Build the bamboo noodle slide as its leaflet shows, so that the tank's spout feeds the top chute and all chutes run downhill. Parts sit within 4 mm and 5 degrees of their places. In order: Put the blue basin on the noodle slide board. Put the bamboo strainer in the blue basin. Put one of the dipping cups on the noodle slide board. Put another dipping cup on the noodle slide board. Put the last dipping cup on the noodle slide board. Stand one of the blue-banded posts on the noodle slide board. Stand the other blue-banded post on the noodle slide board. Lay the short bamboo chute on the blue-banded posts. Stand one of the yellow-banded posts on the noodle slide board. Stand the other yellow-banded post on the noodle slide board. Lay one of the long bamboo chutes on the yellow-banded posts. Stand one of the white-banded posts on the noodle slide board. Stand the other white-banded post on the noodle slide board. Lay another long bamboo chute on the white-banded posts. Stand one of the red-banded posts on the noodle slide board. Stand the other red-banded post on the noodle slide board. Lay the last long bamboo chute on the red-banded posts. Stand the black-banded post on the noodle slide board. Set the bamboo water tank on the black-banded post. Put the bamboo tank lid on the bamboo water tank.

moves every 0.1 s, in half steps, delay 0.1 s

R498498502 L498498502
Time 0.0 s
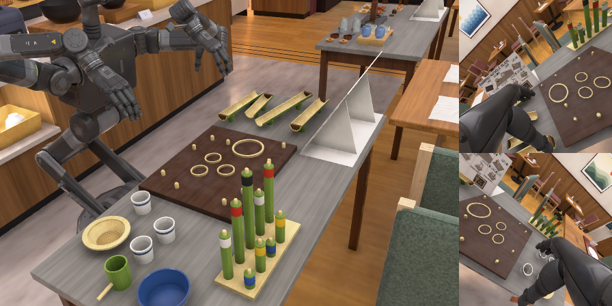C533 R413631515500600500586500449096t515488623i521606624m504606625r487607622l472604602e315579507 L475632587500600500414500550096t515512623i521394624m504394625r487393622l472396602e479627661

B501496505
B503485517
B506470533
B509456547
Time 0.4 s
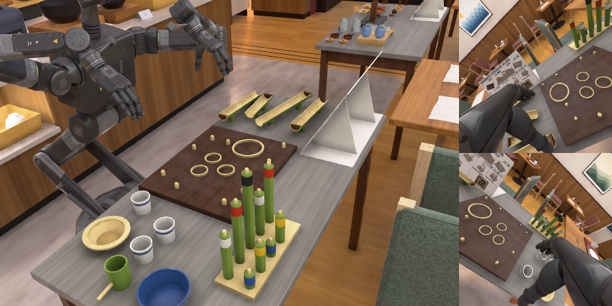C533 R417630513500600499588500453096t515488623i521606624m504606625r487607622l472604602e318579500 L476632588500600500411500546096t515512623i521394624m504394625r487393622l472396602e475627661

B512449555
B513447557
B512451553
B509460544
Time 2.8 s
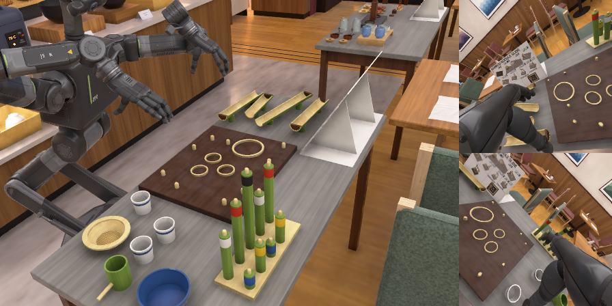C533 R431631499500600500596500472096t515463606i521629607m504630609r487631605l470623587e338579468 L474632585500600500404500527096t515512623i521394624m504394625r487393622l472396602e458627657

R501494492500502498500
R502486477501504496500
R505478459503508493500e481514493
R506470438502512489500e472518493
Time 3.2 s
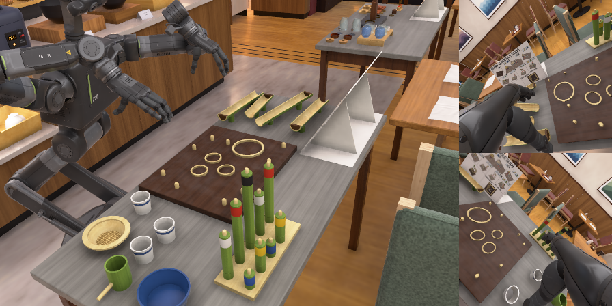C533 R432629495503600501595498470096t515463606i521630607m504631608r487631604l470623586e336581467 L474632585500600500404500527096t515512623i521394624m504394625r487393622l472396602e458627657

R504466420504514487500e466524492
R502464404504516485500e463536486
R497464387505518485500e465544486
R492470371507522484500e462554482
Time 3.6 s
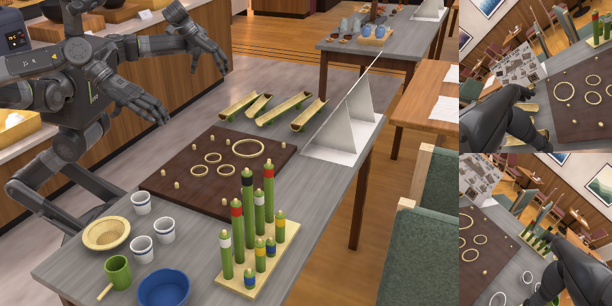C533 R433623478512599503591491460096t515463606i521630607m504631608r487631604l470623586e329587465 L474632585500600500404500527096t515512623i521394624m504394625r487393622l472396602e458627657

R484478361509522484500e464562482
R479490353509522484500e468568481
R474506352508520486500e477572482
R474526352508518490500e488580480
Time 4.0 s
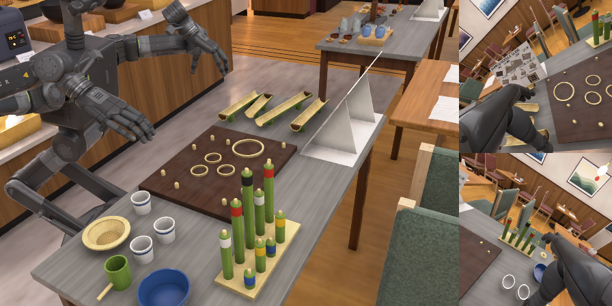C533 R431620453522597508584485449096t515463606i521630607m504631608r487631604l470623586e324597462 L474632585500600500404500527096t515512623i521394624m504394625r487393622l472396602e458627657

R475546358511516492500e499582480
R481564367511514494500e511584480
R492578382510510498500e523580482
R503588400507506503500e541576479
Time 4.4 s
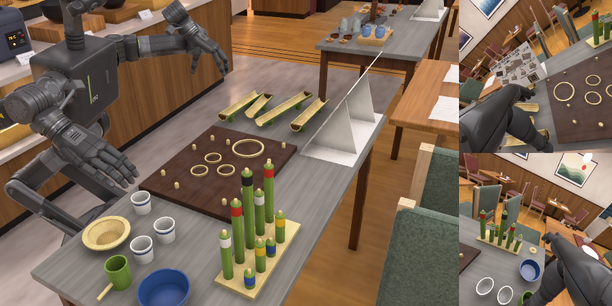C533 R427632424528595514578486439096t515463606i521630607m504631608r487631604l470623586e325616457 L474632585500600500404500527096t515512623i521394624m504394625r487393622l472396602e458627657

R516596416505500505500e552572483
R527596432503496508500e560562485
R538590449502494510500e571548490
R546580462498490513500e580536492
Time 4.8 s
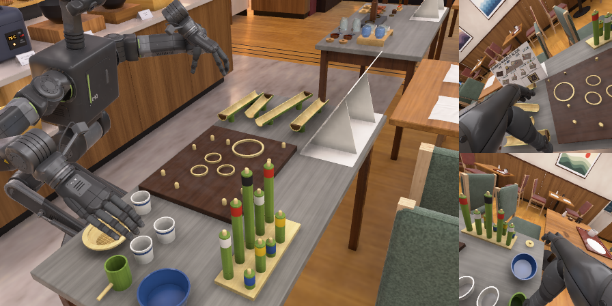C533 R431651410523596518579492440096t515463606i521630607m504631608r487631604l470623586e336628454 L474632585500600500404500527096t515512623i521394624m504394625r487393622l472396602e458627657

R554568472494488513500e581524496
R551552481490488514500e577512499
R551536487486488513500e575502499
R547524488484486513500e570494504
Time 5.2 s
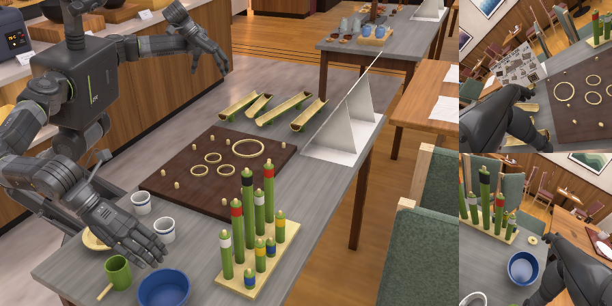C533 R441662405513598515585497447096t515463606i521630607m504631608r487631604l470623586e351631454 L474632585500600500404500527096t515512623i521394624m504394625r487393622l472396602e458627657

R541510491484486513500e566488505
R537500492486488513500e559484510
R531494493486490511500e552480507
R525488492487492508500
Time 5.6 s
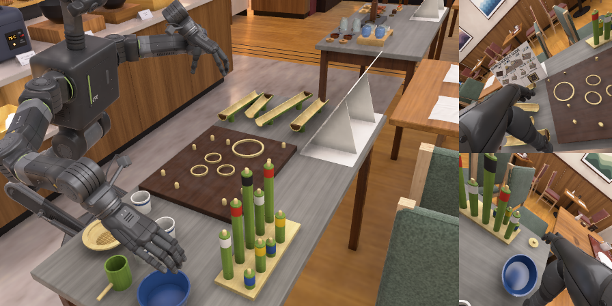C533 R447664403505600508589499454096t515463606i521630607m504631608r487631604l470623586e360629455 L474632585500600500404500527096t515512623i521394624m504394625r487393622l472396602e458627657

R517488493489494506500
R511488496491496506500
R506490499
hold
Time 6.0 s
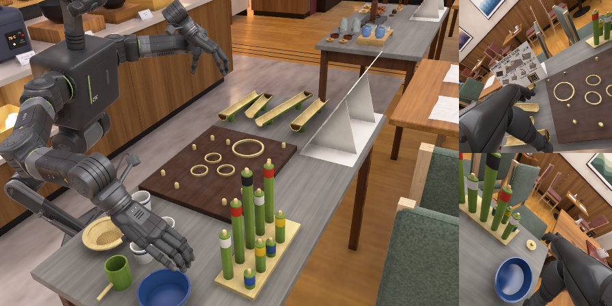C533 R451663401500600501590501457096t515463606i521630607m504631608r487631604l470623586e368626456 L474632585500600500404500527096t515512623i521394624m504394625r487393622l472396602e458627657

hold
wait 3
R499494504
R497494507
hold
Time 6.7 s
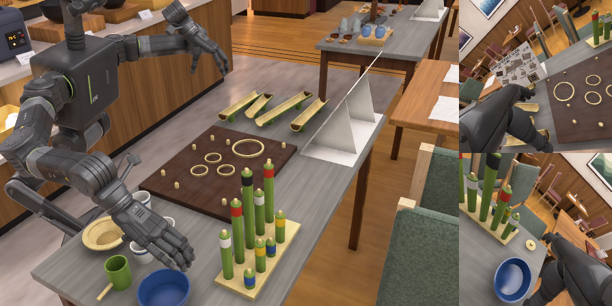C533 R451662401500600501590500457096t515463606i521630607m504631608r487631604l470623586e367626456 L474632585500600500404500527096t515512623i521394624m504394625r487393622l472396602e458627657

L498498502
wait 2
R500514502t500502502i500499501m500499501r500497503l501500500 L511510516500504500500e495500527
R500534500t500504503i500498502m500498501 L526526534500506500500e486496559
R498562502498500500500t500502502i500498502m500497502r500498502 L546546557500510500500e474500594
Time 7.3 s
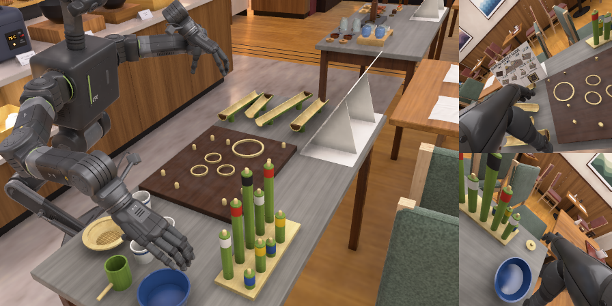C533 R451664401500600501590500457096t515464607i521629608m504630609r487630606l470622587e367627456 L475633586500600500404500529096t515512623i521394624m504394625r487393622l472396602e457627662

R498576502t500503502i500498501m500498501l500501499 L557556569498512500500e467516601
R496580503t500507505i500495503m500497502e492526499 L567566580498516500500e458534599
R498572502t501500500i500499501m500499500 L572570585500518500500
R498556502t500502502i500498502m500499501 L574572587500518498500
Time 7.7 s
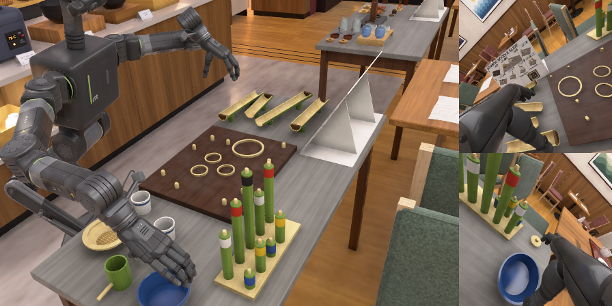C533 R451678401499600500590500457096t515470611i521625610m504627611r487628607l470623586e366632456 L486645599499600500407499537096t515512623i521394624m504394625r487393622l472396602e450631680

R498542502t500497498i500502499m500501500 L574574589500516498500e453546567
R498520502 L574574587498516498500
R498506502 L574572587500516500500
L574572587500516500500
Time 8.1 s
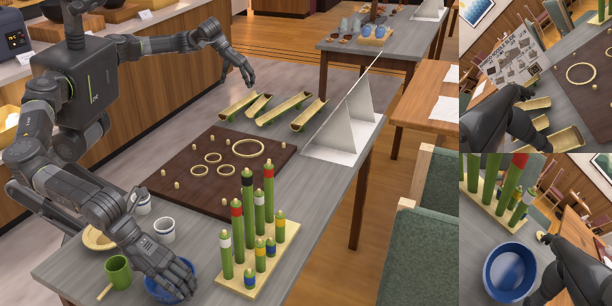C533 R451686401500600500590500457096t515468610i521627610m504627611r487628607l470623586e366634456 L501659615500600500412500547096t515512623i521394624m504394625r487393622l472396602e442639692

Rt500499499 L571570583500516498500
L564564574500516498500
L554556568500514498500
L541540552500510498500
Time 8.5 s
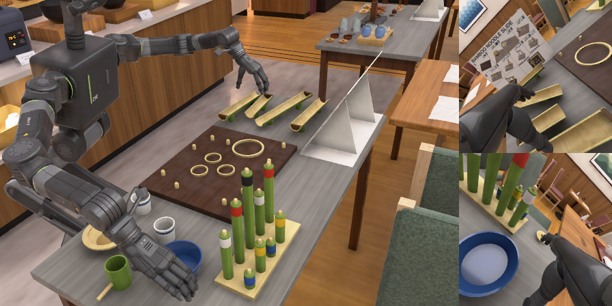C533 R451686401500600500590500457096t515467609i521627610m504627611r487628607l470623586e366634456 L514672630499600500418499557096t515512623i521394624m504394625r487393622l472396602e438642695

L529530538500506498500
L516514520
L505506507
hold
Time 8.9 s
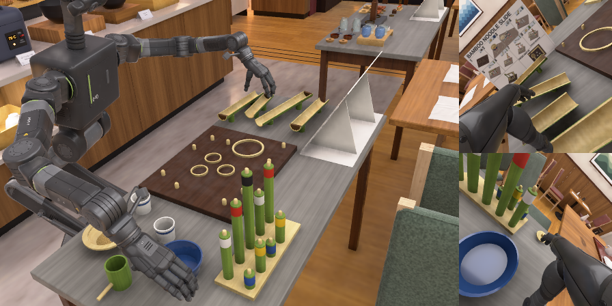C533 R451686401500600500590500457096t515467609i521627610m504627611r487628607l470623586e366634456 L519678636500600500420500560096t515512623i521394624m504394625r487393622l472396602e438643695

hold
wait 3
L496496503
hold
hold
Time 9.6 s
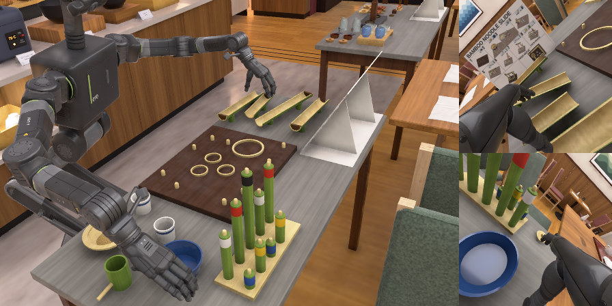C533 R451686401500600500590500457096t515467609i521627610m504627611r487628607l470623586e366634456 L519678636500600500420500560096t515512623i521394624m504394625r487393622l472396602e438643695

hold
R503482516500490498500
R508470533500480498500
R513468563500466500500
R517480586500458500500
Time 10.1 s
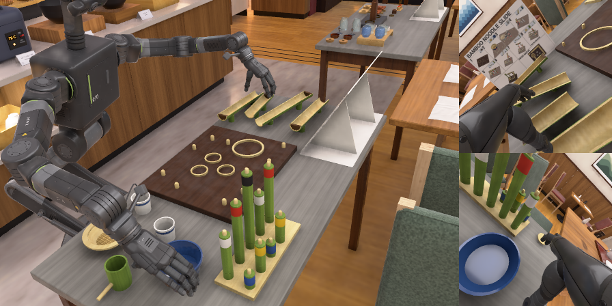C533 R452683405501600500594499465096t515467609i521627610m504627611r487628607l470623586e364634456 L519678636500600500420500560096t515512623i521394624m504394625r487393622l472396602e438643695

R519496596500456500500
R515508589500458500500
R511520565500468500500
R505524542502476500500
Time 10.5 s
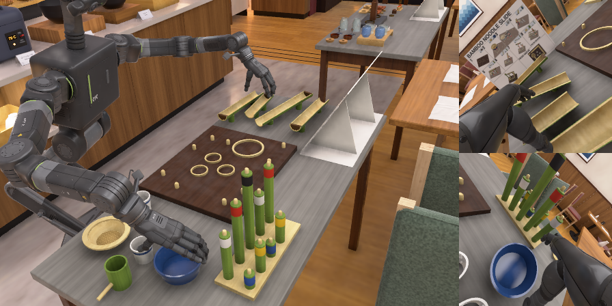C533 R455683421500600499600500492096t515467609i521627610m504627611r487628607l470623586e361635455 L519678636500600500420500560096t515512623i521394624m504394625r487393622l472396602e438643695

R501516520502488500500
hold
hold
hold
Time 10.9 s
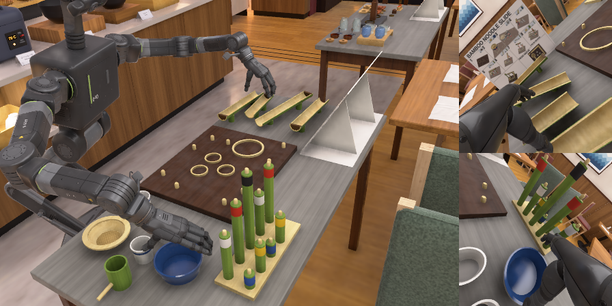C533 R456686425500600500600500499096t515467609i521627610m504627611r487628607l470623586e361636455 L519678636500600500420500560096t515512623i521394624m504394625r487393622l472396602e438643695

hold
hold
hold
R500498500
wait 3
R498504500
R498514502
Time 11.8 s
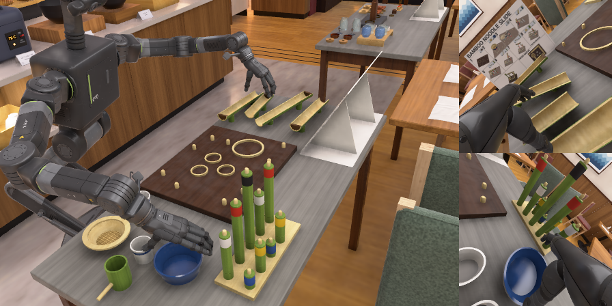C533 R456686425500600500600500499096t515467609i521627610m504627611r487628607l470623586e362636456 L519678636500600500420500560096t515512623i521394624m504394625r487393622l472396602e438643695

R498526502
R498532502t500502502i500497502m500497502r500496503l501497503
R498530500t500504504i500495504m500495504r500494505l501495505
R498520502500498500500t500504504i500495504m500495504r500494504l501496504
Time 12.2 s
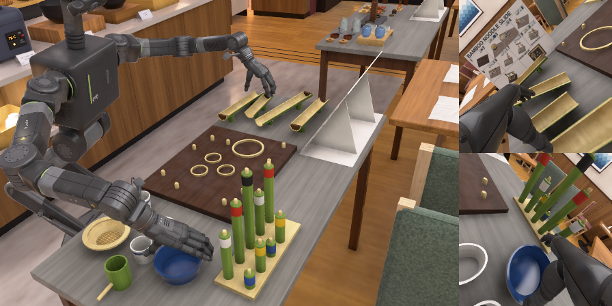C533 R456692425500600500600500499096t515468611i521624612m504625613r487625610l471620589e362638456 L519678636500600500420500560096t515512623i521394624m504394625r487393622l472396602e438643695

R498508502t500503503i500496504m500495504r500494504l501498502
R498502502t500502502i500495504m500495504r500495504l501498502e504494499
Rt500502501i500495504m500495504r500496503l500498503
Rt500503501i500493504m500495503r500495503l500497503
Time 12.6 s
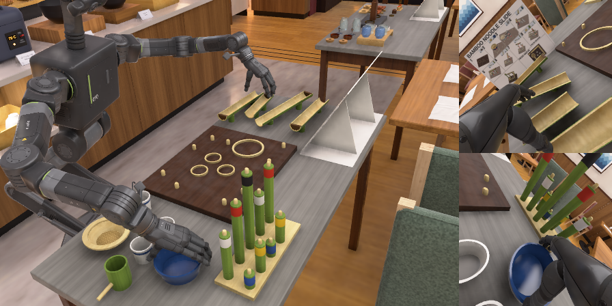C533 R456693425500600500600500500096t515472614i521618617m504618618r487618615l472617592e362638456 L519678636500600500420500560096t515512623i521394624m504394625r487393622l472396602e438643695

Rt500504502i500494504m500495504r500495503l500496504
Rt500504502i500494503m500495503r500496503l500495504
Rt500504503i500499500m500495503r500496503l500495504
Rt500504502i500500499m500494503r500495503
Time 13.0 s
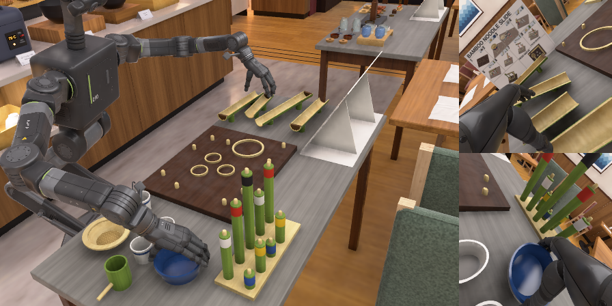C533 R456693425500600500600500500096t515477617i521614620m504612622r488613618l472611598e362638456 L519678636500600500420500560096t515512623i521394624m504394625r487393622l472396602e438643695

Rt500499500m500495503r500494503l500496503
R498492502t500498499i500501500m500495502r500495502l500494504
R499472504t500505502i500498501m500499500r500499500l500497502
R501444508t500514505i500495502m500499499
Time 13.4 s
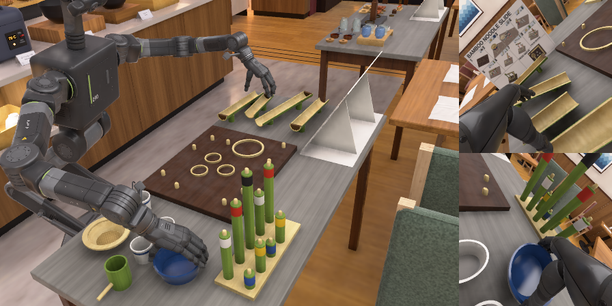C533 R456692425500600500600500500096t515477617i521614619m504608625r488608621l472605602e362638456 L519678636500600500420500560096t515512623i521394624m504394625r487393622l472396602e438643695

R513414528t500519506i500492502m500497499r500499501
R525404552i500494503m500495501r500499500
R541414584t500509502i500495502m500495501r500498501l500498501
R498500498t500491498i500506498m500502500r500498500
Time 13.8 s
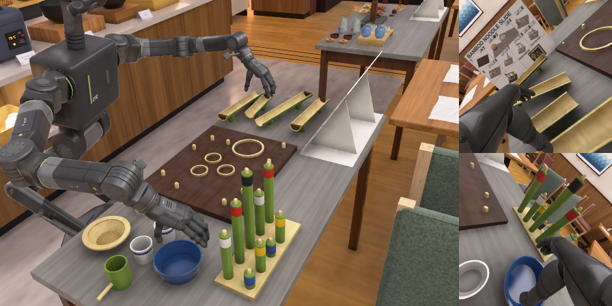C533 R460676433500600500600500500095t515495623i521606622m504604625r488607621l472605602e363633455 L519677636500600500420500560096t515512623i521394624m504394625r487393622l472396602e438643695

R482532469t500493500i500502501m500498501r500494501l500497502
Rt500494500i500502501m500493501l500499501
Ri500495503m500493501r500495500
Rt500503501i500492503m500495500r500496500l500498501
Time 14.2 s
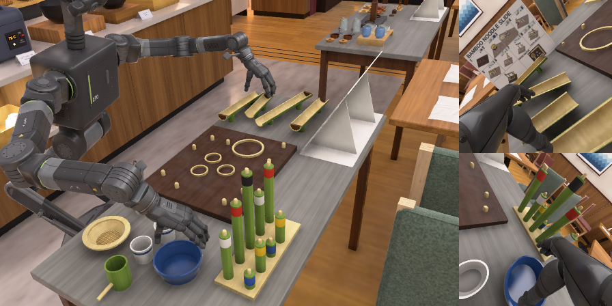C533 R458681429500600500600500500096t515488623i521609623m504599625r488601622l472603603e362635455 L519677636500600500420500560096t515512623i521394624m504394625r487393622l472396602e438643695

Rt500503501i500493502m500495500r500496500l500497502
Rt500503501r500495500
Rt500508501i500495500m500495500r500496500l500498501
Ri500494500m500495500r500496500l501496502
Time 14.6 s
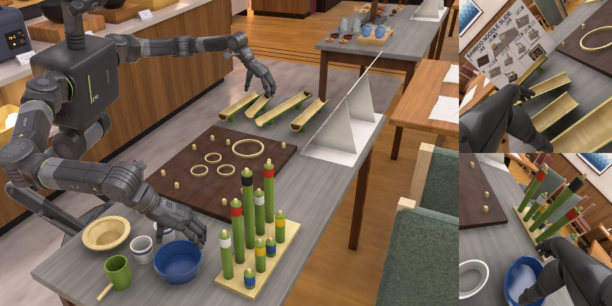C533 R458681429500600500600500500089t515493624i521600625m504594625r488595622l472598605e362635455 L519678636500600500420500560096t515512623i521394624m504394625r487393622l472396602e438643695

Ri500494500m500495500r500495500l500495502
Rt500504500i500494500m500495500l500495502
Rt500504500i500494500m500495500r500495500
Rt500504500i500494500m500495500r500495500l500495502
